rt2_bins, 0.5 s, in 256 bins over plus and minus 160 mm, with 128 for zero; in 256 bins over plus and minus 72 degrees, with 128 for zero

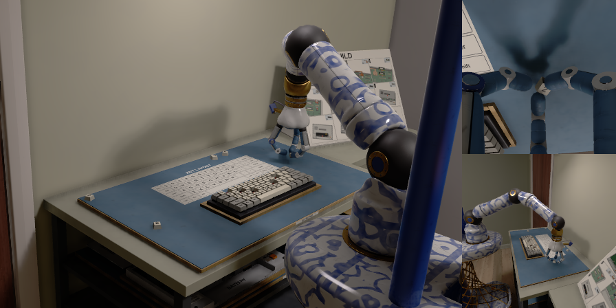R 537 -339 34, 1 0 -100, -65 -76 0, 17, tips 0 -17 132, 15 7 132, -14 7 132. Base. Camera -382 976 635, 61 -71 -36, -74 -67 6

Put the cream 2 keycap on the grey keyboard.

0 116 192 153 128 128 145 229 128 128 128 128 128 128 128 128 128 128 128 128
